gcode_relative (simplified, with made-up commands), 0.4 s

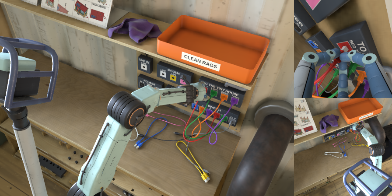R 706 -129 291, 82 -2 -57, 27 -87 41, 4, tips 0 -15 146, 2 0 139, -12 7 146. Base. Camera -358 -457 1298, 61 37 -70, 52 -86 0

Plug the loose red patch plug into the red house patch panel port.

G91 G1 X3.6 Y0.2 Z0.1 A0.0 B0.0 C0.0 S0.0
